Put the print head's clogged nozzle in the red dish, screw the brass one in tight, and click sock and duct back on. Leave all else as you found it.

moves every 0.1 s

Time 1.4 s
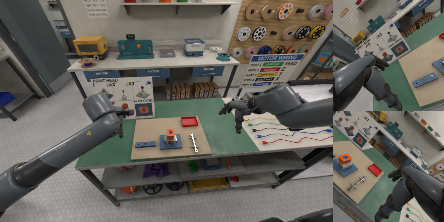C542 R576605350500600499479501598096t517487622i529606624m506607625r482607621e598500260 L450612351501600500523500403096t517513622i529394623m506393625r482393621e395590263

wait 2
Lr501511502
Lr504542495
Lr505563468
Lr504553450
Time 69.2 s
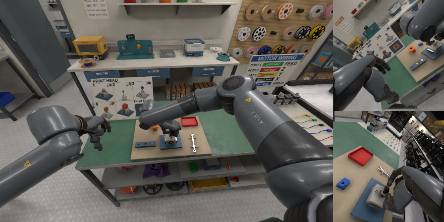C542 R511644364500600500600500498008t517529608i525564609m506544575r487540567e552552324 L440603326500600500507500400068t517496624i527411625m506410625r487460566e381585239

R500500500500499500500t500504500i500495500
R500500500500498500500t500504500
Rt500503500i500495500
R500500500500499500500t500502500i500495500
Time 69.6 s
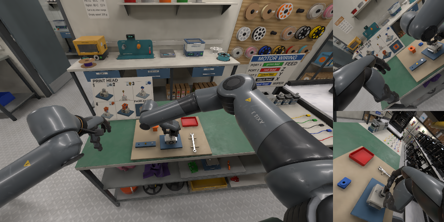C542 R511644364500600500600500500002t517533608i525559609m506544575r487540567e552551324 L440603326500600500507500400068t517496624i527411625m506410625r487460566e382585239

R500500500500498500500t500502500i500495500
R500500500500497500500t500503500i500495500
R501500500500492500500t500499500i500499500
R500501500500483500500t501503498i500497498m500500499r500500499
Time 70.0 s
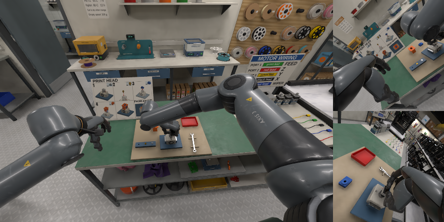C542 R511644364500600500600500507000t517534608i525555609m506544575r487540567e553551324 L440603326500600500507500400068t517496624i527411625m506410625r487460566e382585239

R500501501500467500500m500500497r500500497e514487499
R500501502500453500500t501505498i500496498
R500501502500447500500t500504499m500500497r500500497e528481496
R500501502501446500500m500500498
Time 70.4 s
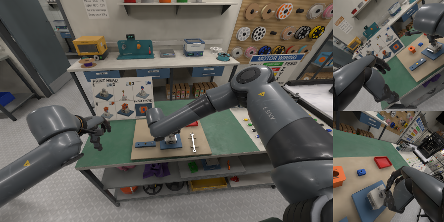C542 R511644365500600500577500564000t517535607i525555609m506544572r487541564e561544323 L440603326500600500507500400068t517496624i527411625m506410625r487460566e381585240

R499501502500446500500i500495498m500500498r500500498e534485492
R498501501500446500500m500500498
R498501501500447500500t502504498i500494497m500500498r500501498e542497487
R498501501500447500500
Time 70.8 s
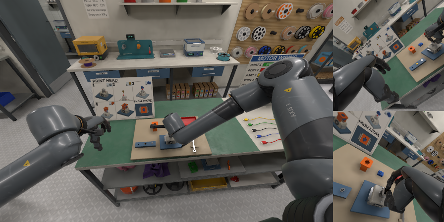C542 R511644365500600500507500600000t516535607i525555609m506544569r487541562e577540319 L440603326500600500507500400068t517496624i527411625m506410625r487460566e381585239

R498501501500446500500t502506498i499493496m500500498r500501498e538506485
R497501501500446500500
R497501501500446501500t502507497i499492495m500500498r500500498
R497501501500446501500
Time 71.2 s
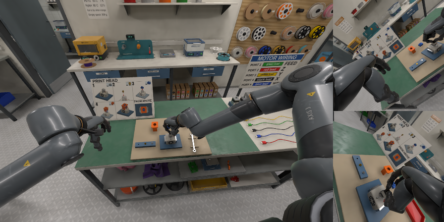C542 R510644366500600500432500574000t516535607i525555609m506544567r487542560e587540314 L440603326500600500507500400068t517496624i527411625m506410625r487460566e381585239

R497501501500446500500t503508497i499491495m500501498r500501498e477490509
R496500500500446500500e473499512
R496499500500446500500t503509497i499491495m500501498r500501498e477517513
R496500500499446500500e481532512
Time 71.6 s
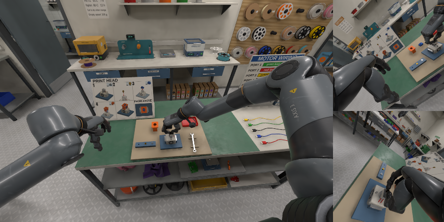C542 R509644365500600501400500500000t516533608i525553609m506545565r486543557e578540318 L440603326500600500507500400068t517496624i527411625m506410625r487460566e382585239

R498500500500447499500e477537512
R498501500500447499500
R498501499500447499500
R498501499500451499500e456524507
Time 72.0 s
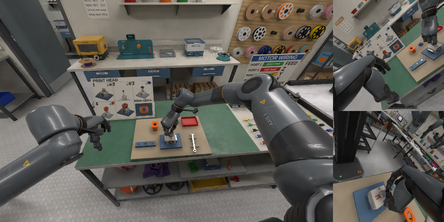C542 R509643365500600500431501428000t517534608i525554609m506545564r486543557e565552323 L440603326500600500507500400068t517496624i527411625m506410625r487460566e382585240

R498500500500469500500
R498500501500489500500
R498501501500499500500
hold
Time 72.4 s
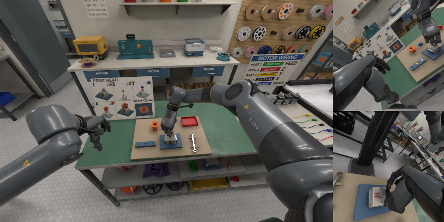C542 R509643365500600500454500411000t517534608i525554609m506545564r486543557e558556324 L440603326500600500507500400068t517496624i527411625m506410625r487460566e381585240

Rt502508497i500493496m500500499
Rt501503499i500498499
R498500501500500500500t500499500i500501500m500500501
Rt500498500m500500501
R499501501500501500500t500497500i500502500
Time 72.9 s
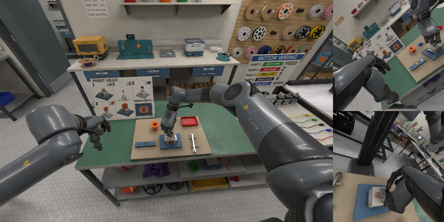C542 R509643365501600500454500411000t517533608i525555609m506545565r486543557e557556324 L440603326500600500507500400068t517496624i527411625m506410625r487460566e381585240

R499501501500509500500t500497500i500503500
R500500501500520500500t500495500i501508500m500500501r500499502
R501499501500536501500i501509500m500499505r500499505
R501499502501548501500t501499500i501506500m500499507r500498506
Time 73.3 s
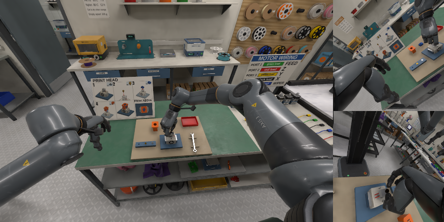C542 R509643365501600500430501429008t517528608i525562609m506545566r487542559e566554323 L441603326500600500507500400068t517496624i527411625m506410625r487460566e382585239

R501499502501554501500m500499507r500498506
R501499501500555501500m500500505r500499505
R501499500500555501500m500500503r500500504
R501500500500554501500m500500502
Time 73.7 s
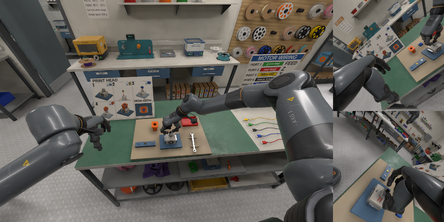C542 R509644366501600499400501502009t518529608i525564609m506544574r487540565e583546317 L440603326500600500507500400068t517496624i527411625m506410625r487460566e381585240

R500500500501554501500
R500500500501554501500
R501499499500555501500e477466502
R501499500500555501500e478479504
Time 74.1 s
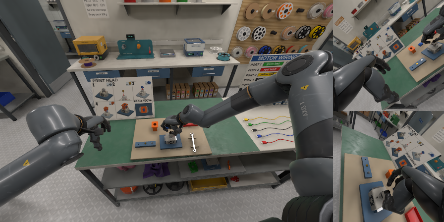C542 R509643366499600499432500574008t518529608i525564609m506544575r487541566e581533316 L440603326500600500507500400068t517496624i527411625m506410625r487460566e381585240

R504501499501555500500e485500506
R504502498500555499500e493520508
R504502497499555498500e488524510
R504501496499554498500e473519512
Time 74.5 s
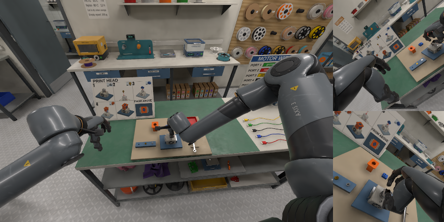C542 R511644365498600499508501600008t518529608i525564609m506544575r487541567e576538319 L440603326500600500507500400068t517496624i527411625m506410625r487460566e381585240

R501500497500555499500e464514512
R499500497500555499500
R498500497499555499500e464516508
R499500497499554499500
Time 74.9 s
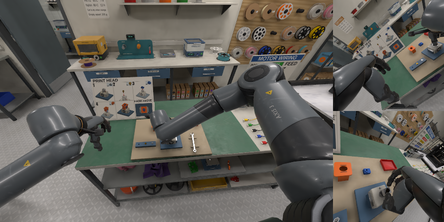C542 R512644364499600500578501562008t518529608i525564609m506544575r487541567e563544323 L441603326500600500507500400068t517496624i527411625m506410625r487460566e382585240

R499499498499554499500e468519504
R499500497499551499500e469514502
R498500498499532499500
R498500499500512499500
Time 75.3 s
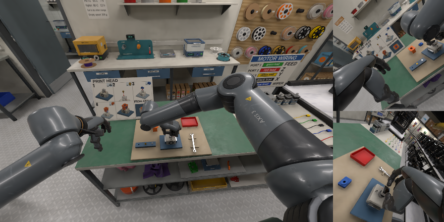C542 R511644363500600500600500500008t518529608i525564609m506544575r487541567e552551324 L440604326500600500507500400068t517496624i527411625m506410625r487460566e382585239

R500500499500502500500
hold
R501500500
Rt500502500i500497500
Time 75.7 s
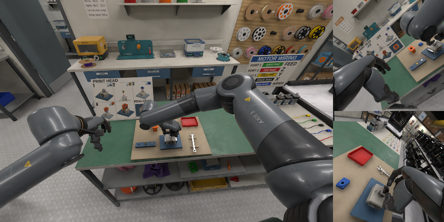C542 R511644363500600500600500498008t518529608i525564609m506544575r487541567e551551324 L440604326500600500507500400068t517496624i527411625m506410625r487460566e381585239

R499499501500499500500t500504500i500495500
Ri500495500
R500499500500499500500t500503500i500494500
R501500499500499500500t500502500i500495500
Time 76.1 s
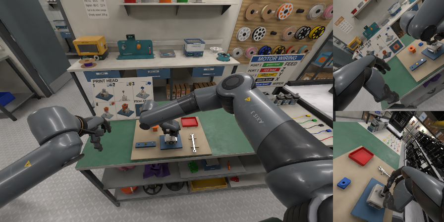C542 R511644364500600500600500499002t518533608i525558609m506544575r487541567e551551324 L440604326500600500507500400068t517496624i527411625m506410625r487460566e382585239

R501500500500499500500t500502500i500494500
R500500500500497500500t500503500i500494500
R500500500500491500500t500500499i500499499
R500500500500482500500t500502498i500497497m500500499r500500499
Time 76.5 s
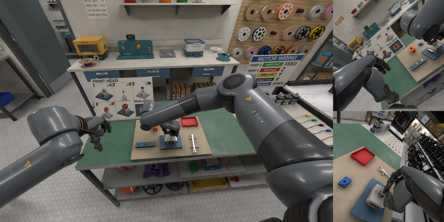C542 R511644364500600500600500506000t518534608i525554610m506544575r487541567e552550324 L440604326500600500507500400068t517496624i527411625m506410625r487460566e382585239

R500501501501467500500t500503498m500500497r500500497e513487499
R500501502501454500500t500504498i499495497
R500500502500447500500m500500497r500500497e527481496
R499501502500446500500m500500497r500500497
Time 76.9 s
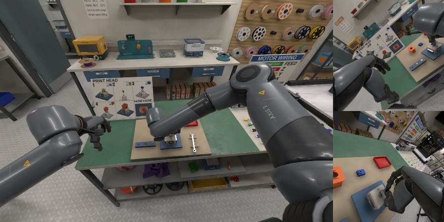C542 R511644364500600500578500563000t517534607i525555609m506544572r487541564e561543323 L440603326500600500507500400068t517496624i527411625m506410625r487460566e381585240

R498501502500446500500i499494498m500500497e534484492
R498501501500446500500t502505499i500494497m500500497r500500497
R497501501500446500500e542501488
R497501501500446500500t502506498i499493496m500500497r500500497e547509485
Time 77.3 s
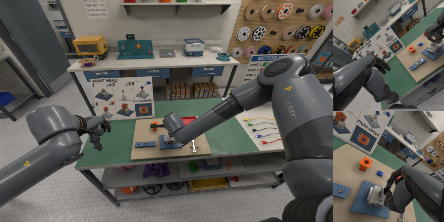C542 R511644365500600500508500600000t516535607i525555609m506544568r487541560e576539319 L440603326500600500507500400068t517496624i527411625m506410625r487460566e381585239

R497501501500445500500
R496501500500445500500
R496501500500446500500m500501498r500501499
R496501500500446501500
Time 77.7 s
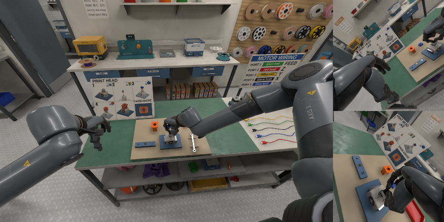C542 R510644366501600500432501574000t516535607i525555609m506544566r487541558e586539314 L440603326500600500507500400068t517496624i527411625m506410625r487460566e381585239

R496501499500446500500e480493508
R496501499500446500500t503506498m500500499r500501499e474501512
R496500499499446500500e477517513
R496500498499446500500e482532512
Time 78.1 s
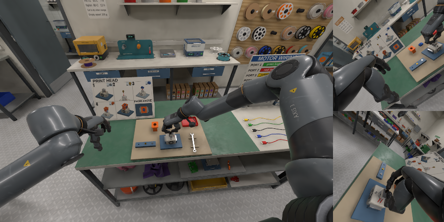C542 R509643366500600500400500501000t516533608i524553609m506545564r487542557e578539318 L440603326500600500507500400068t517496624i527411625m506410625r487460566e381585239

R498501498500447499500e476534512
R498501498500447499500e466533512
R499501498500447499500
R499500499499450500500
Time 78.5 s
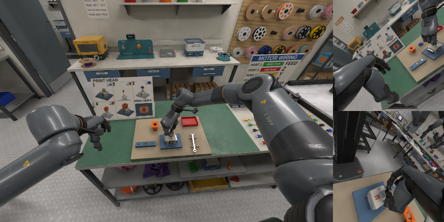C542 R509643365500600501431501428000t516534608i525554609m506545564r486542557e565552323 L440603326500600500507500400068t517496624i527411625m506410625r487460566e382585240

R499497500499469500500
R499494500500490500500
R500489500
R500486500500500500500
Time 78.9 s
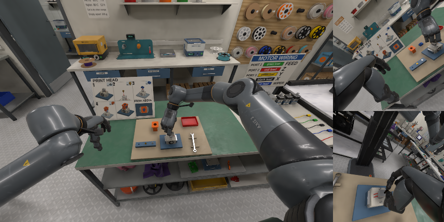C542 R509640364500600500453500412000t517534608i525554609m506545564r486542557e559554324 L440603326500600500507500400068t517496624i527411625m506410625r487460566e382585239

R499490500
hold
hold
hold
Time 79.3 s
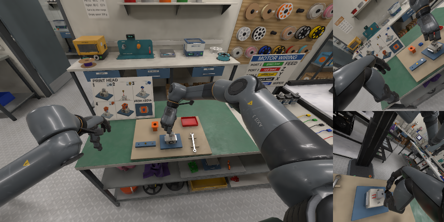C542 R509638365500600500453500412000t517534608i525554609m506545564r486542557e559552324 L440603326500600500507500400068t517496624i527411625m506410625r487460566e382585239

hold
hold
hold
R500500499
